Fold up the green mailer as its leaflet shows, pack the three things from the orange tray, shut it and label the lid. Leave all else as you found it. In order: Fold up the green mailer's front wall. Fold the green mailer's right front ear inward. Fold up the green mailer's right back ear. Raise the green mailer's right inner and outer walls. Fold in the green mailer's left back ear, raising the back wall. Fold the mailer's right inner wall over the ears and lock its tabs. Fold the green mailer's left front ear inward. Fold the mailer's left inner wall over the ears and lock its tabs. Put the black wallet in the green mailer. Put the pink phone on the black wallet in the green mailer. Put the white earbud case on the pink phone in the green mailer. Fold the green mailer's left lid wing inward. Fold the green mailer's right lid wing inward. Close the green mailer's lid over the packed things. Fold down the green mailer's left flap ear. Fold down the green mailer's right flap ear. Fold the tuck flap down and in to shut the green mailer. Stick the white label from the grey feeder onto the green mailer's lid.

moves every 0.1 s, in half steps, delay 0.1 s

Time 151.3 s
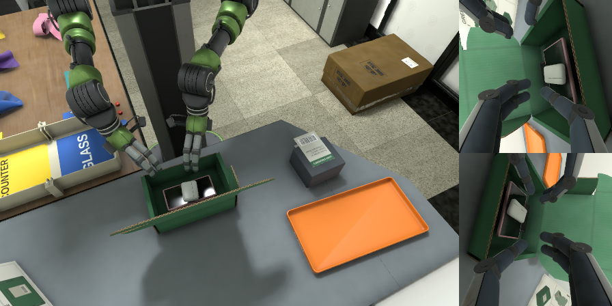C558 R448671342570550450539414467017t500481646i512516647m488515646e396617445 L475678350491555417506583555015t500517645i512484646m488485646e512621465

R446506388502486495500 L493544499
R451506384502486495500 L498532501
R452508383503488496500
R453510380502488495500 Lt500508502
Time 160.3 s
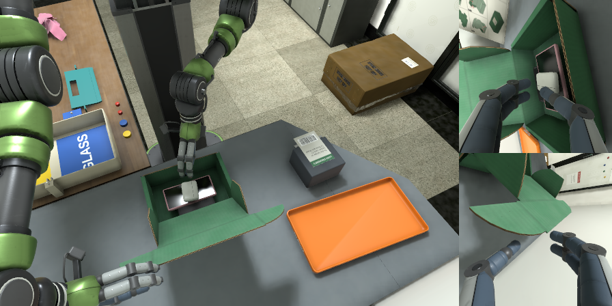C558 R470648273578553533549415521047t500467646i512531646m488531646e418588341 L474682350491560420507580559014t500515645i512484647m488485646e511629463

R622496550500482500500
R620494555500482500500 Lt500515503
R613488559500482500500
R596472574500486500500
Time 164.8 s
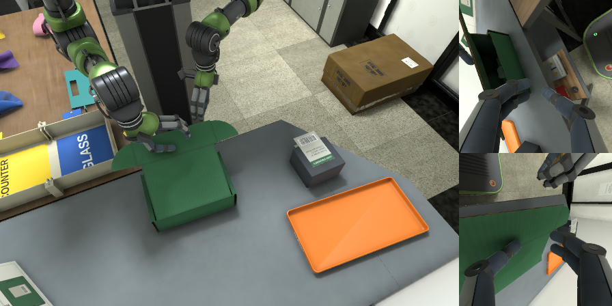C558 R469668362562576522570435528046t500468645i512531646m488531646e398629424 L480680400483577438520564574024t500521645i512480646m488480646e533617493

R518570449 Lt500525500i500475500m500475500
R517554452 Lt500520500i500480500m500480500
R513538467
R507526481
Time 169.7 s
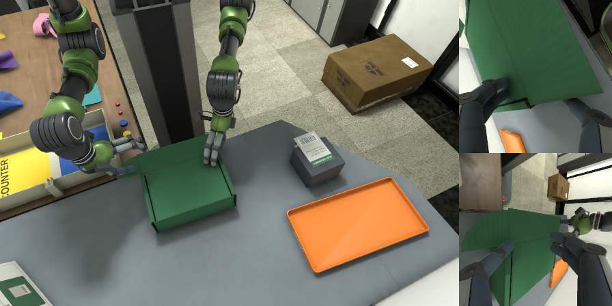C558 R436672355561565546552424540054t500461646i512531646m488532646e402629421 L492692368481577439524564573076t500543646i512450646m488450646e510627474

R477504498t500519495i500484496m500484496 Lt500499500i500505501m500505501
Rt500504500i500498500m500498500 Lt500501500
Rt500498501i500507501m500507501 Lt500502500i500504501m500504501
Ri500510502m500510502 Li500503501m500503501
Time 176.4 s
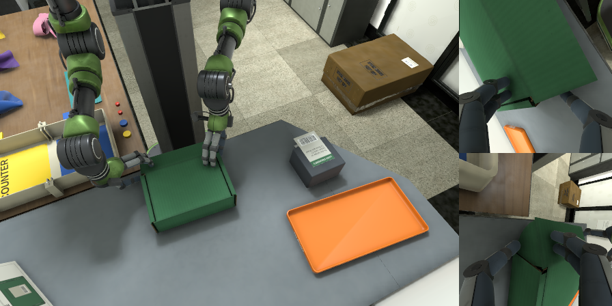C558 R437693356552572545557431544050t500467645i512532646m488536646e401629422 L492691368488580441530559575077t500547646i512452647m488454647e510628471

R501512502
Rm500478496 Li500523499m500507500
R501514502499500507500m500477496 Lm500506500
R500520500496500515500m500476496 Li500523499
R500526500492500529500
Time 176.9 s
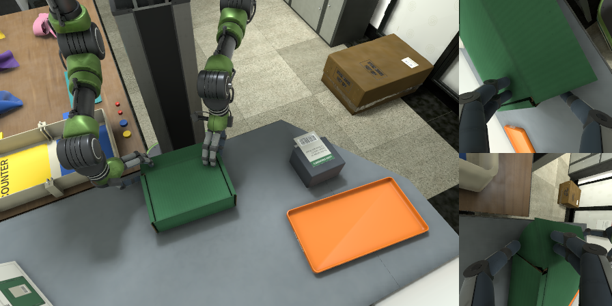C558 R437693356552573545558431545050t500467645i512532646m488536646e401629422 L492691368488580441530560575077t500547646i512452646m488455646e510628471

R500530500486500545500m500475496 Li500524499m500505500
R500522500481500553500t500495500i500505500m500481497
R494478501485502543500t500486500i500513500m500492499
R492434506490506525500t500486500i500514500m500497500 Lm500504501
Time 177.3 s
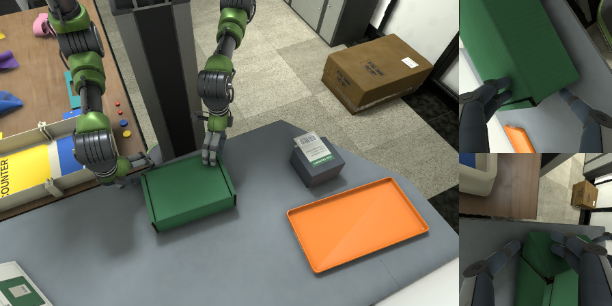C558 R437696357534585540570449550052t500464645i512535646m488532646e400629423 L492691368488580441530560575077t500547646i512452646m488455646e510628471

R507422519491524504500m500502501 Li500525499
R528434535489542492500m500515501
R546454544487558486500m500517500
R555464545486566485500m500514500 Lm500503501
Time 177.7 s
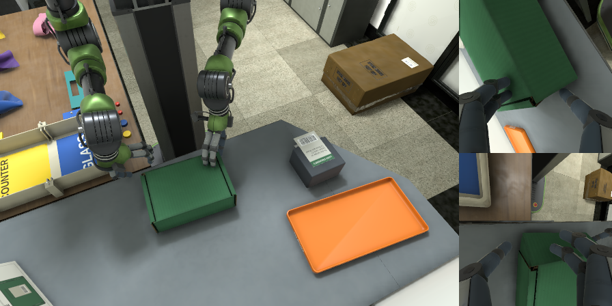C558 R439685360536589529579455541072t500452645i512547646m488536647e396628431 L492691368488580441530560574077t500547646i512452646m488455647e510628471

R560478533489572490500 Lm500503500
R565490520493580495500m500504500 Li500526498
R568500507496584497500 Lm500503500
R570506497496588497500
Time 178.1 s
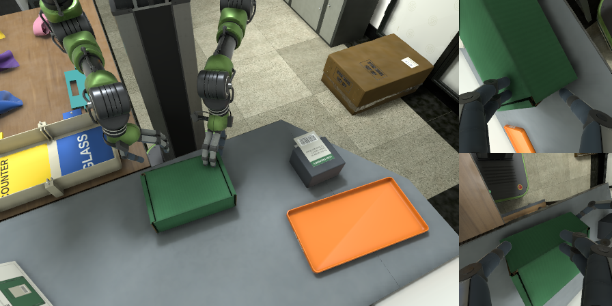C558 R448681366547588507587452513077t500452645i512547646m488546647e391627436 L492691368488580441530559575077t500547646i512452646m488455647e510628471

R572516479494590496500 Lm500502500
R572526461491586495500 Li500526498
R556536460496560500500
R534540470502532504500 Li500527498m500501500
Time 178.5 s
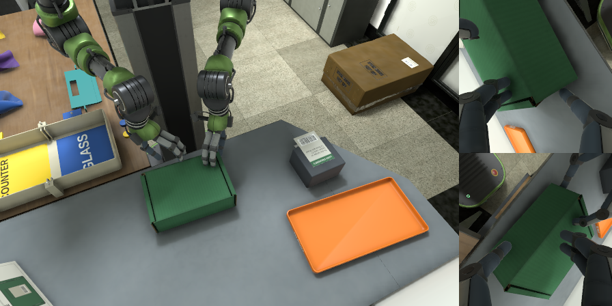C558 R462684361544586476580450466078t500452645i512547646m488547647e391628429 L492691368488580441530560575077t500547646i512452646m488455647e510628471

R516540479508506503500
R508538480508494498500
R506536480499484485500
R503532479491476471500t500502501
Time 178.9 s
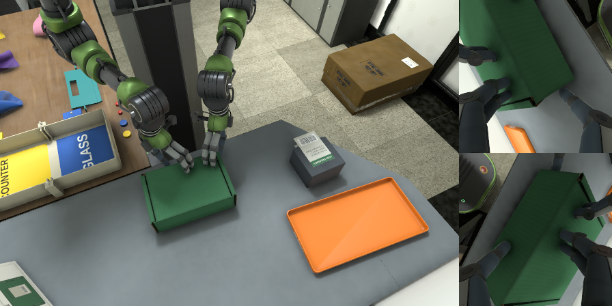C558 R465689358542588477578452459081t500450645i512548646m488548646e395629425 L492691368489580441530560575077t500547646i512452646m488455647e510628471

R501534479486472467500 Li500528498m500500501
R503532479487470469500t500503501i500498501m500498501
R504526480490470474500 Li500529498
R505522482493474481500t500505500i500494501m500494501 Lm500501500
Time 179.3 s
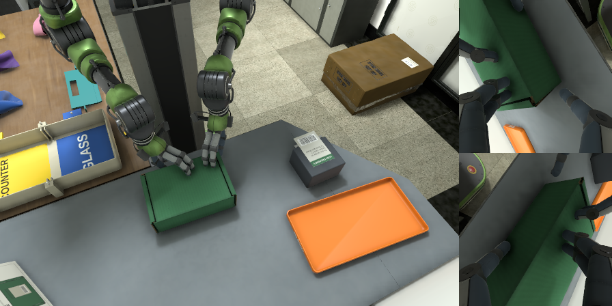C558 R465692357559578479573438472082t500451645i512550646m488550646e393628430 L492691368489580441529559575077t500547646i512452647m488454647e510628471

R506518484495482489500t500506500i500492500
Li500530497
hold
Lm500501499
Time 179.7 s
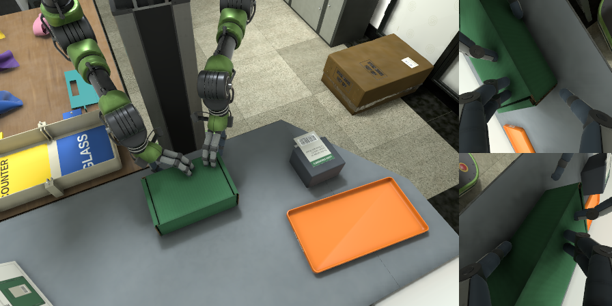C558 R465693355568572483569430482082t500453645i512552646m488552646e393628432 L493691367489580441529559575077t500547646i512452647m488454647e510628471

hold
Li500531497
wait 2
R498498501t500504501i500492501 L508490512i500531496
R494488505t500500501i500495501m500495501 L519462517507500497500t500496500i500516500m500505501
R489476510t500496501i500498501m500498501 L557444521501488502500t500488500i500503500m500513501
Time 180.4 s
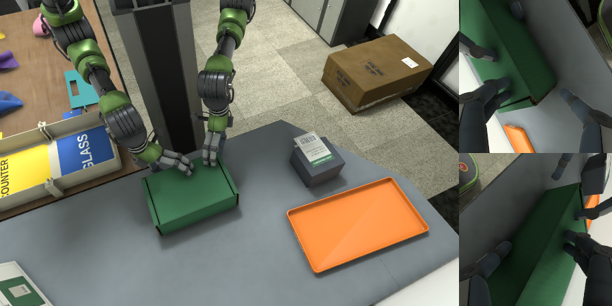C558 R465693355568572483569430482082t500453645i512551646m488552646e393628432 L493690368489580441529559575077t500547646i512453647m488454646e510628471

R483464515498496501500t500505500 L594440519490474507500t500488500i500490500
R467438518499490498500t500511500i500501500m500501500 L619442520481464511500t500488500i500487500m500512500
R452414515498482496500 L630444521475460512500t500488500m500512500
R442402508497476495500t500512500 L631448519474460510500t500498500i500502500m500501500
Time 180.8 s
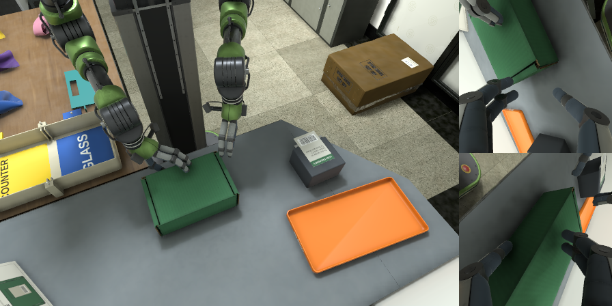C558 R461686357568572486570430485074t500458646i512550647m488550647e391627437 L509680371494577436515564575055t500533646i512454647m488468647e504625481

R445404491497474495500t500512500 L634454515473460509500t500492498i500513499m500507498
R459430451499474498500t500512500 L636464510473460504500t500496500i500503500m500504500
R478458404501474502500t500506498i500493500m500494500 L638474504474458501500t500495500i500507500m500505500
R493480366502474504500t500518494i500480499m500480499 L634482502477458498500i500512500m500503500
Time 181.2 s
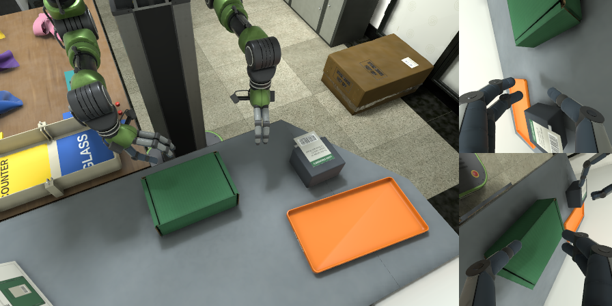C558 R453671354571570495570428496061t500472646i512550647m488550647e397628433 L532672373506566425495575565042t500526645i512460647m488475646e493624481

R499492356500474504500t500503500i500494500m500494500 L604490499483468497500i500512500m500502500
R500496394i500492500m500492500 L560496500t500499500i500512500
R500498445i500489500m500488500 L522498500t500491498i500505499m500507499
Rm500488500 Lt500480492i500512496m500516495
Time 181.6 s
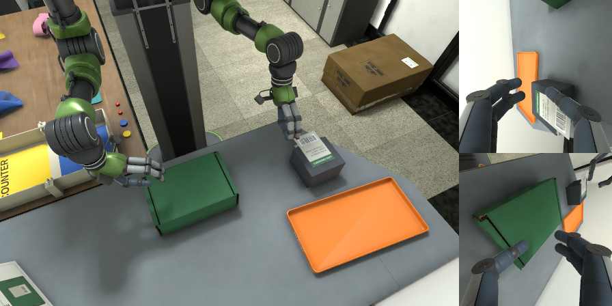C558 R453669332570571505571430505043t500477645i512537647m488538647e404629413 L548670372519559421486581557032t500524645i512473647m488477647e490625477

R497498504500500500500i500488500m500488500 L498496505499498498500t500499500i500502500m500501500
R498498505t500512496i500492498m500492498 Lt500508502i500501501m500494501
Rt500499500i500497500m500497500 Lt500512504
Rt500497501i500499500m500498500 Lm500495501
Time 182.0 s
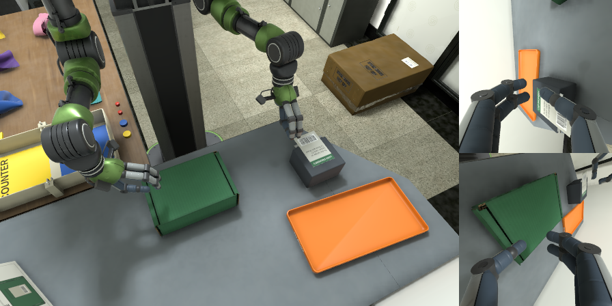C558 R452669332570571505571430505025t500482644i512524646m488524646e404629412 L548670373520558421486581556024t500520644i512477646m488480646e490625477

B496500500
B484500500
B468500500
B455500500
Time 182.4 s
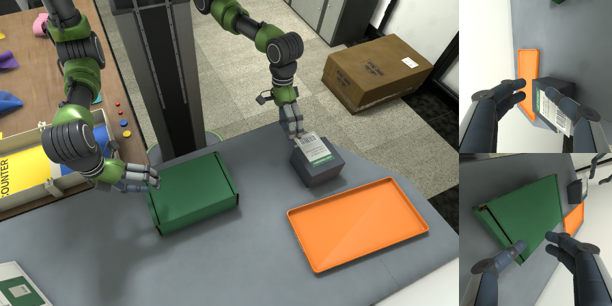C558 R451670334570571506571430504030t500476646i512524646m488523646e402629419 L548671375520559422486581557029t500524645i512477646m488477646e488625484

B447500500
B446500500
B452500500
B466500500
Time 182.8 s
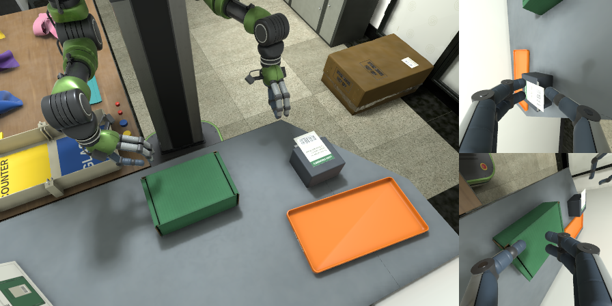C558 R443668358570571505571430505030t500476646i512524646m488523646e394629440 L539669399521558421486582556029t500524645i512477646m488477646e480625505

B483500500
hold
hold
hold
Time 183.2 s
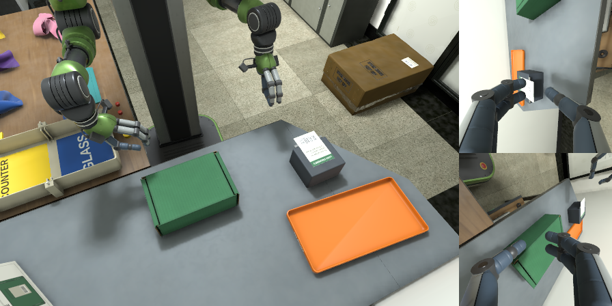C558 R442669363570571505571430505030t500476646i512524646m488523646e393629443 L538670404520558421486581556029t500524645i512477646m488477646e480625508

hold
hold
hold
hold
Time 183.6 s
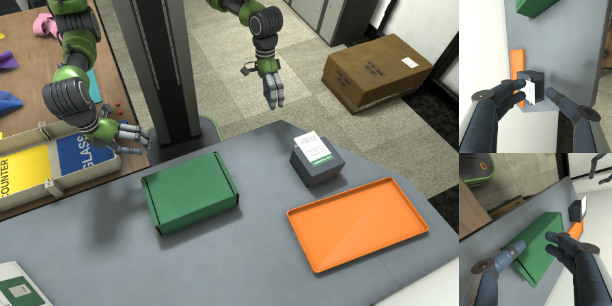C558 R442669363570571505571430505030t500476646i512524646m488523646e393629444 L538670404521558421486581556029t500524645i512477646m488477646e479625509

L501502497
hold
hold
hold
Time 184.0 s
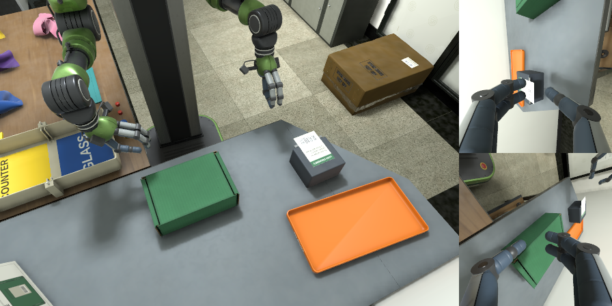C558 R442669363570571505571430505030t500476646i512524646m488523646e393629443 L538670404520558421486581557029t500524645i512477646m488477646e479625508

hold
R499498489500498500500 L512512483485492496500t500496500i500504500m500504500
R499498471500494500500 L527528460471486492500
R499498456499492503500 L540540445461480488500t500496500i500504500m500504500
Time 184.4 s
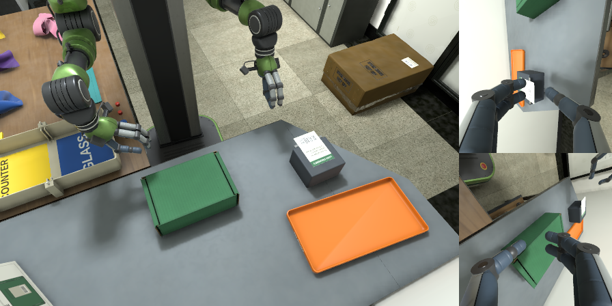C558 R442669362570571506571430505030t500476646i512524646m488523646e394629441 L539671402523555420485584553026t500522645i512479646m488479646e480625508

R500498449499492503500 L549544450458480487500
R498498436499490503500 L569554469453482485500
R498496423499486503500 L589562486451484481500t500496499i500503499m500503499
R498494412499484503500 L587560487453488481500t500501500i500499500m500499500
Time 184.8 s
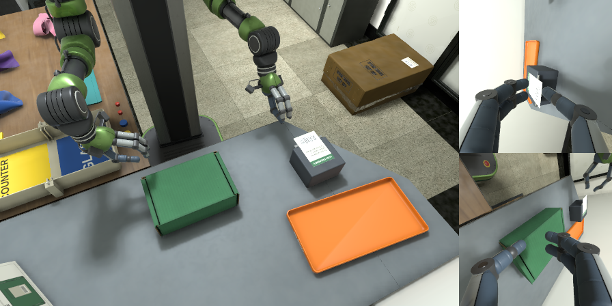C558 R442669352569572510571431509030t500476646i512524646m488523646e396627430 L549679394535531412488595529020t500519645i512481646m488482646e480626504

R499496410499484503500 L569552478462492481500t500501500i500500501m500500501
R498496408499484503500 L545536469474494488500m500499501
R498496408497484504500 L527520469488496493500t500497500i500503500m500503500
R498494408497484504500 L516508472i500506500m500506500
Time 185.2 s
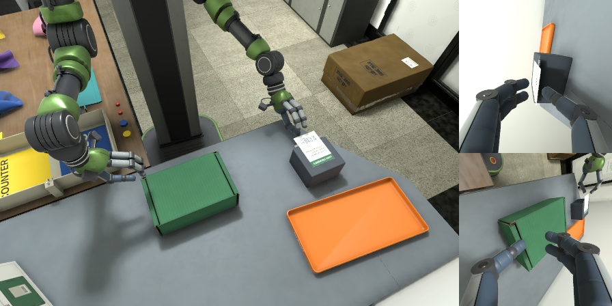C558 R441669337566573516571432517030t500476646i512524646m488523646e399622413 L560687389541508409496600507020t500519645i512482647m488482647e486628496

R498494412497486504500 L511502477499500498500t500496501
R497494439499490503500 L508500485t500496501i500505500m500505500
Lt500496501i500506500m500506500
R499498494498498501500 Lt500494500i500506500m500506500
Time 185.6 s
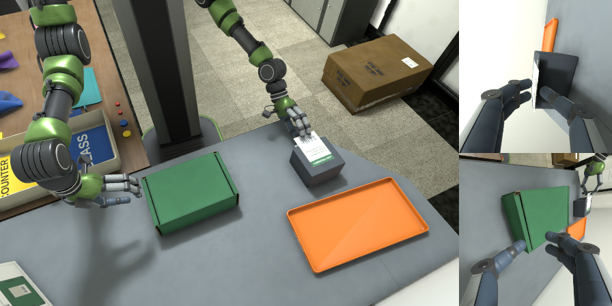C558 R441668323564574521570433522030t500476646i512523646m488523646e401615400 L562687385541507409497600506009t500514646i512488647m488488647e488629494

Lt500494500i500506500m500506500
Lt500494500i500505500m500505500
Lt500497499i500503499m500503499
Lt500493496i500505497m500506497
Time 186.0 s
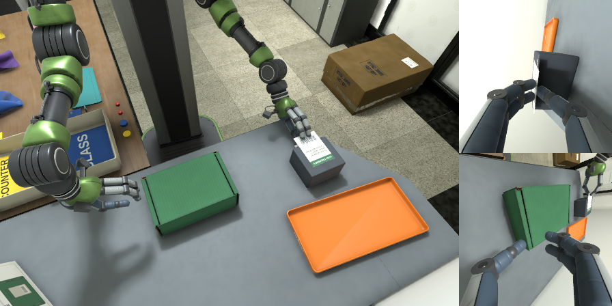C558 R441668323564574521571433523030t500476646i512523646m488523646e401615400 L562687385541507409497600507000t500509646i512493648m488493648e488629494

L501498502t500489493i500509495m500509495
L497490504501500502500t500487493i500510495m500510495
L497482508503500501500
L495478509504500503500i500509496
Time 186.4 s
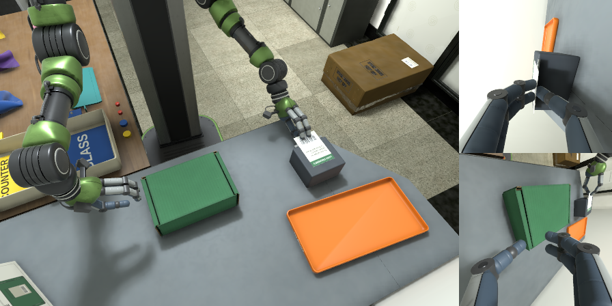C558 R441668322564574521571433523030t500476646i512523646m488523646e401615400 L562687385541507409497600507000t500508645i512494646m488494646e488629494

L494472512506500504500t500489495
L493446517514500506500
L490418520523500511500
L490394525534500515500
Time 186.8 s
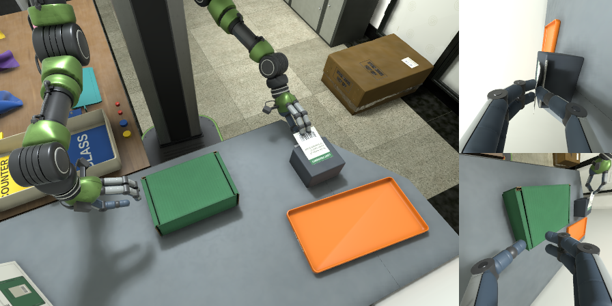C558 R441668323564574521571433523030t500476646i512523646m488523646e401615400 L561680387541514410494599512000t500507644i512494646m488494646e485628497

L490390529536500516500
L493418523528500511500
L496456515
hold
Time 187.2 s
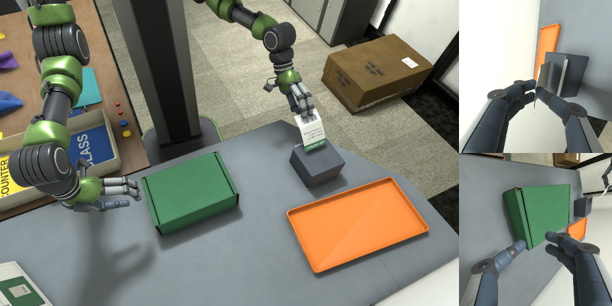C558 R441668323564574521571433523030t500476646i512523646m488523646e401615400 L560665391539533414486594531000t500507644i512494646m488494646e484627499

hold
hold
hold
hold
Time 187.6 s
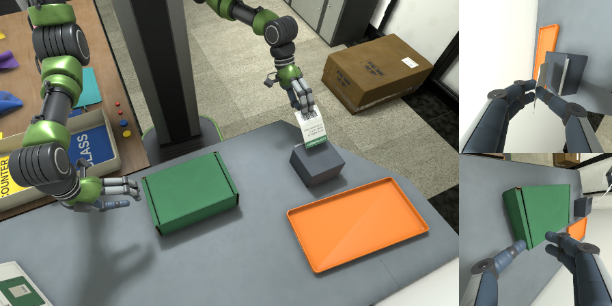C558 R441668323564574521571433523030t500476646i512523646m488523646e401615400 L560664391539534414486594531000t500507644i512494646m488494646e484627499

R499498503 L497498504
R498498505
hold
hold
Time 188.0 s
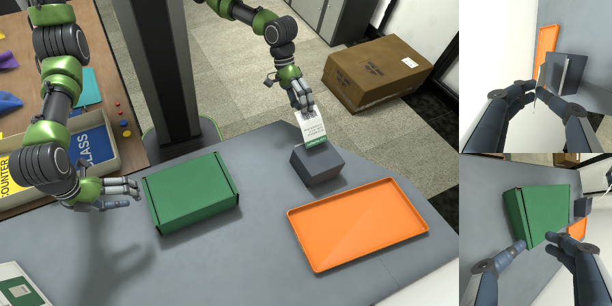C558 R441668323564574521571433523030t500476646i512523646m488523646e401615400 L559664391539534414486594531000t500507644i512494646m488494646e483627499

hold
L455494480
L409490459503500501500
L373486444
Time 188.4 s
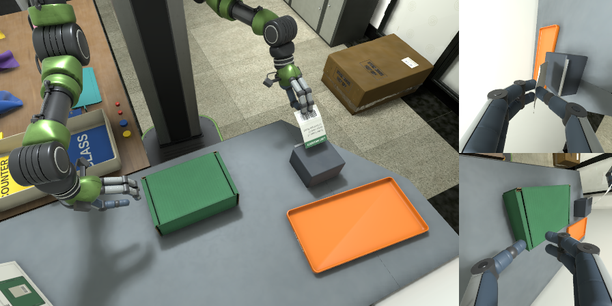C558 R441668323564574521571433523030t500476646i512523646m488523646e401615400 L556664390539534414486594531000t500507644i512494646m488494646e484627501

L364484439504502503500
L364484439504502503500
L365484437504502503500
L365488437
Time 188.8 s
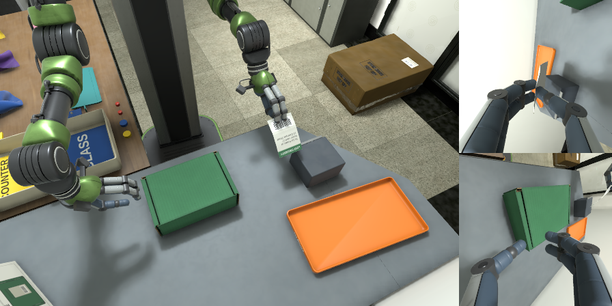C558 R441668323564574521571433523030t500476646i512523646m488523646e401615400 L536662380538537415485593533000t500507644i512494646m488494646e490627504

L365490437504502503500
L365494437
L364498435
L364504435501502502500
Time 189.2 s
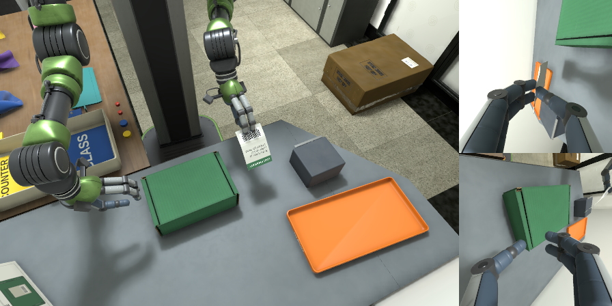C558 R441668323564574521571433523030t500476646i512523646m488523646e401615400 L510660368538539416484592535000t500507644i512494646m488494646e497629493

L366508434
L368510433503502501500
R501498502 L368510433
L371510436
